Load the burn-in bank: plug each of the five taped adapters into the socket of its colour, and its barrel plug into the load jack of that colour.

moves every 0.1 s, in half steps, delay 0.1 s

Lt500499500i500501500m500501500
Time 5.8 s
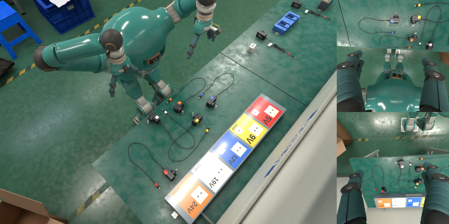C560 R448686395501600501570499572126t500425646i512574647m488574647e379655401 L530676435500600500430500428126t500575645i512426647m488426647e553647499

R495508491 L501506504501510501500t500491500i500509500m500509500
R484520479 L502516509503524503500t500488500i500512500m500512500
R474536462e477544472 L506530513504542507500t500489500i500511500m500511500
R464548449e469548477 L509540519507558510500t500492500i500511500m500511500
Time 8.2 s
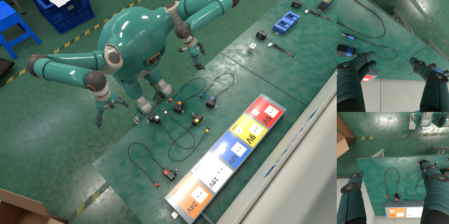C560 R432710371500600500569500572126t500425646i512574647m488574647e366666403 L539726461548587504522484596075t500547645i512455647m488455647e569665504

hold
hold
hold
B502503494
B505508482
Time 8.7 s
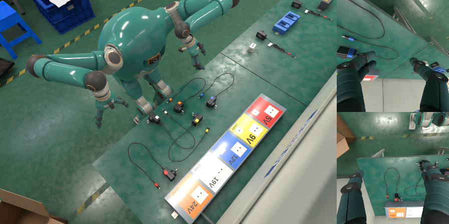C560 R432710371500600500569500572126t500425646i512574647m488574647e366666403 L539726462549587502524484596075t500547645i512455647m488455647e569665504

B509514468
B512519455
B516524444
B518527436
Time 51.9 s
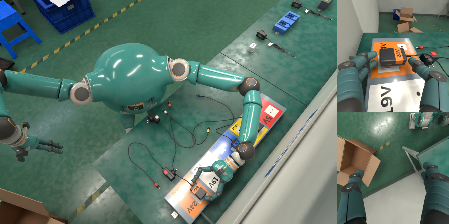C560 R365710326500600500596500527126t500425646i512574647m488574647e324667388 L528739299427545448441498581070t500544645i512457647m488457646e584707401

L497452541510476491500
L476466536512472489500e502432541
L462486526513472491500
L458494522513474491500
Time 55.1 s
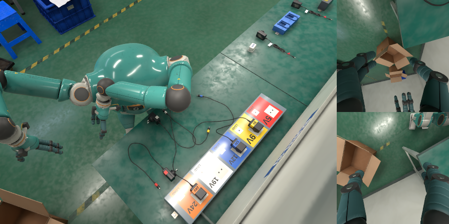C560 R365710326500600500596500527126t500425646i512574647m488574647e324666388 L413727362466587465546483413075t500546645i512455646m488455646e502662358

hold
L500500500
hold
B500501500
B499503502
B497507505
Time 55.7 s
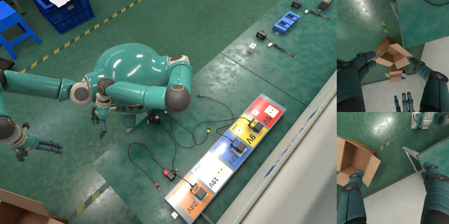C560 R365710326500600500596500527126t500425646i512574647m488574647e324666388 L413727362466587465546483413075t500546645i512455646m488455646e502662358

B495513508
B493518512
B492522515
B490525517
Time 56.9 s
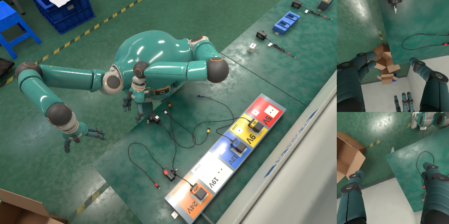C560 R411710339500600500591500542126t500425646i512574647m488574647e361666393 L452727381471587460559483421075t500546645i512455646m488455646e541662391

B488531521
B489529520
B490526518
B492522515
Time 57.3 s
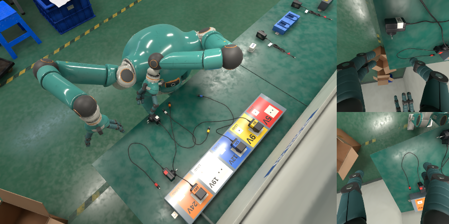C560 R429710346500600500588500548126t500425646i512574647m488574647e376666397 L468727391474587458564483425075t500546645i512455646m488455646e556662407

B493518511
B495513508
B497508506
hold
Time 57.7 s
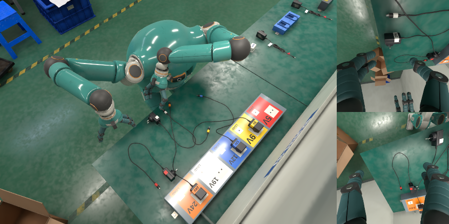C560 R440710351500600500586500551126t500425646i512574647m488574647e384666400 L477727397476587457567483428075t500546645i512455646m488455646e564662416

hold
hold
hold
hold
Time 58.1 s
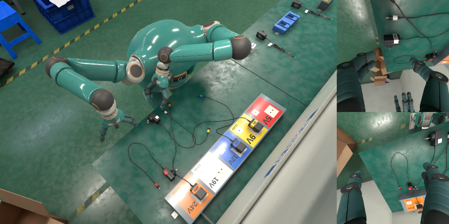C560 R441710351500600500586500551126t500425646i512574647m488574647e385666400 L477727398476587457567483428075t500546645i512455646m488455646e565662417

hold
hold
L506522503
L510542508
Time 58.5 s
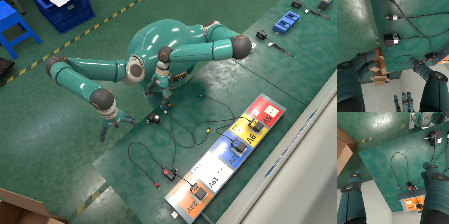C560 R441710351500600500586500551126t500425646i512574647m488574647e385666400 L477727398476587457567483428075t500546645i512455646m488455646e565662417

L511546509
L510538505
L506520503
L501506501
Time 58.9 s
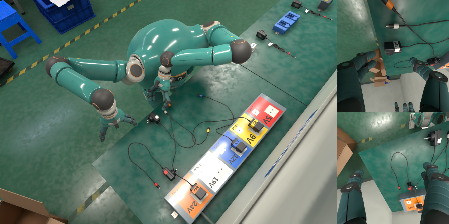C560 R441710351500600500586500551126t500425646i512574647m488574647e385666400 L479736399476587457567483428075t500546645i512455646m488455646e565667415

L500502500500498500500
L500500500
hold
hold
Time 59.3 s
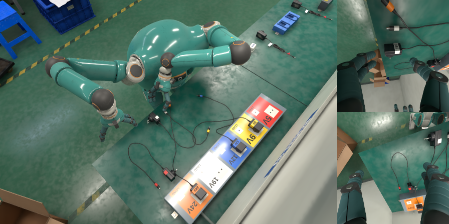C560 R441710351500600500586500551126t500425646i512574647m488574647e385666400 L480737399476587457568483428075t500546645i512455646m488455646e565667415

hold
L495516488
L490532477501500501500
L486542472e487526485
L486544472
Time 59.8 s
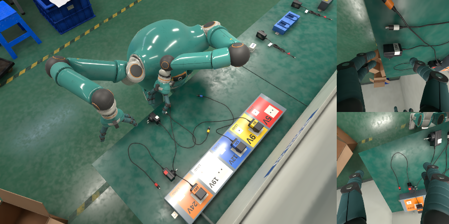C560 R441710351500600500586500551126t500425646i512574647m488574647e385666400 L479740397476587457568484428075t500546645i512455646m488455646e564670413

L487542477
L490538480
L492532485
L493522490
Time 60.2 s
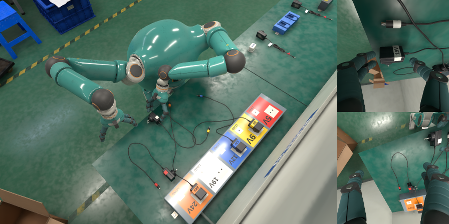C560 R441710351500600500586500551126t500425646i512574647m488574647e385666400 L476749391476587458568484428075t500546645i512455646m488455646e561676410

hold
L499502499
hold
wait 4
L500498500
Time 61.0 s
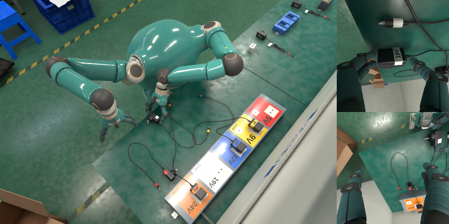C560 R441710351500600500586500551126t500425646i512574647m488574647e385666400 L475752390476587457568484428075t500546645i512455646m488455646e560678409

hold
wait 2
Lt500491500i500509500m500509500
L501500501t500487500i500512500m500512500
Lt500488500i500512500m500512500
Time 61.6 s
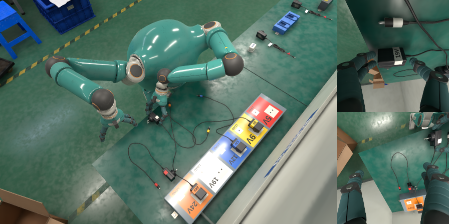C560 R441710351500600500586500551126t500425646i512574647m488574647e385666400 L475752390476587457568484428072t500545645i512456646m488456646e560678409

Lt500497500i500502500m500502500
Lt500484496i500512498m500511498
Lt500469490i500523495m500522495
Lt500463486i500529492m500528492
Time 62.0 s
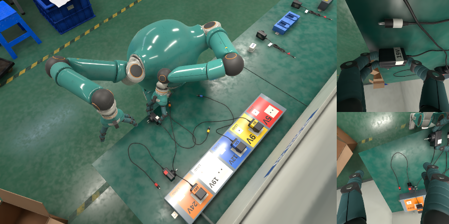C560 R441710351500600500586500551126t500425646i512574647m488574647e385666400 L475752390476587457568484428057t500537645i512462647m488463646e560678409

Li500530492
L500496500t500462485i500534490m500533490
L500474500t500463486m500532491e502476509
L501446499501502499500
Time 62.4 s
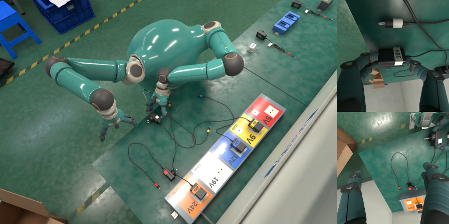C560 R441710351500600500586500551126t500425646i512574647m488574647e385666400 L475752390476587457568484428054t500535644i512463646m488464646e560678409

L512426489506514495500
L524422476509528489500t500464487i500533491m500531491
L534440464512542484500
L542462457515554478500
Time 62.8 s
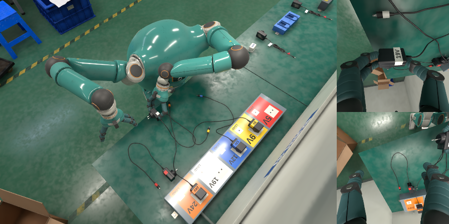C560 R441710351500600500586500551126t500425646i512574647m488574647e385666400 L478738388475590464559484421054t500535644i512463646m488464646e565671413

L545472454514558474500
L545474454510560472500
L543476455506560471500
L543476455503558470500
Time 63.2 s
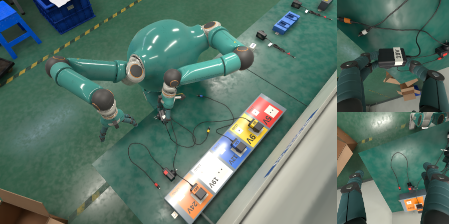C560 R441710351500600500586500551126t500425646i512574647m488574647e385666400 L487731380480596481525486404054t500535644i512463646m488464646e569673413

L542474457499558469500
L542476457494560470500t500465488i500532491m500530492
L543476458491558473500
L545478460489558473500
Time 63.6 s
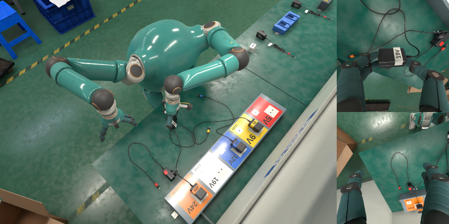C560 R441710351500600500586500551126t500425646i512574647m488574647e385666400 L498725369498599488471488405054t500535644i512463646m488464646e564673412

L545480460486558472500
L545484460483558475500
L545486460480560478500
L546490461478560479500
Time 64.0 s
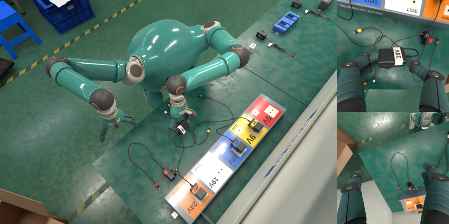C560 R441710351500600500586500551126t500425646i512574647m488574647e385666400 L508721360510597477431490428054t500535644i512463646m488464646e565670413

L546494461475558482500
L544498463474558486500
L547502463472558490500
L547504463472558493500e582522528
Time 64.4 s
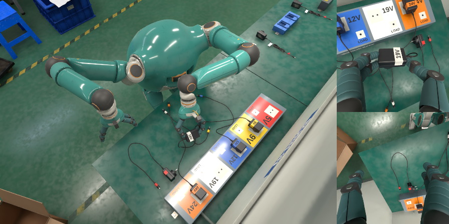C560 R441710351500600500586500551126t500425646i512574647m488574647e385666400 L517719352509590458408491462054t500535644i512463646m488464646e577671416

L547504463471558494500
L549502461469558498500
L547504460470558503500
L547504460473556506500
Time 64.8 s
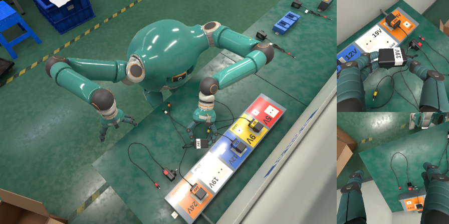C560 R441710351500600500586500551126t500425646i512574647m488574647e385666400 L528720342487577437401493513054t500535644i512463646m488464646e596679423

L544504463475554509500
L541502465477550510500
L541504465477546510500
L540504464480544510500e506586495
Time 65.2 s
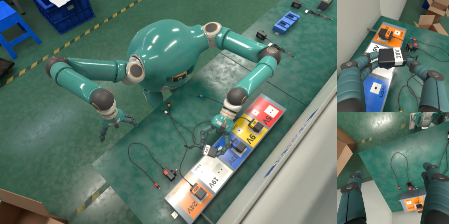C560 R441710351500600500586500551126t500425646i512574647m488574647e385666400 L537720334460565435413494548054t500535644i512463646m488464646e608693430

L539508462481542512500e487600482
L539530462485536511500e470596476
L539552465488526508500
L528554472493514504500
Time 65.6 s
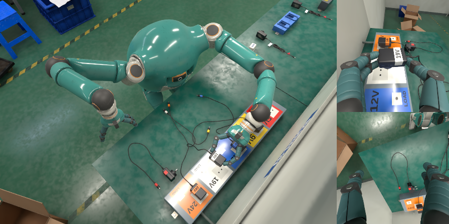C560 R441710351500600500586500551126t500425646i512574647m488574647e385666400 L545722326435551444433495574054t500535644i512463646m488464646e606713427

L518544481
L510524491
L503508497
hold
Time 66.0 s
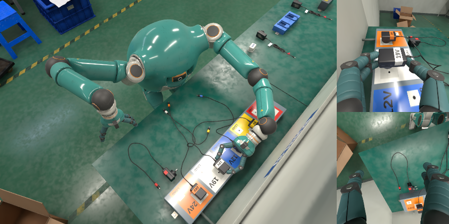C560 R441710351500600500586500551126t500425646i512574647m488574647e385666400 L551733321428547449441497580054t500535644i512463646m488464646e602719424

hold
hold
L497508506499496499500
L492516510497494500500
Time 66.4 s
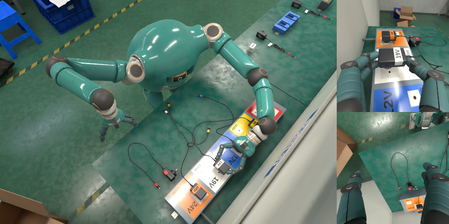C560 R441710351500600500586500551126t500425646i512574647m488574647e385666400 L551733321428547449440497580054t500535644i512463646m488464646e602719424

L495518507
L500512503
L500510500
L500514500
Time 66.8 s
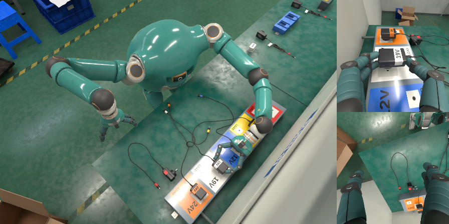C560 R441710351500600500586500551126t500425646i512574647m488574647e385666400 L550736322430547446438498579054t500535644i512463646m488464646e604722426

L500518500
L500524500501500499500
L501530501504500499500
L503536500509500498500
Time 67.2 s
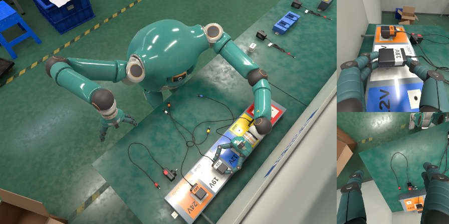C560 R441710351500600500586500551126t500425646i512574647m488574647e385666400 L550739323430546446438498579054t500535644i512463646m488464646e604724427

L503536500509500498500
L504544502510500496500
L503544500t500464487i500530492
hold
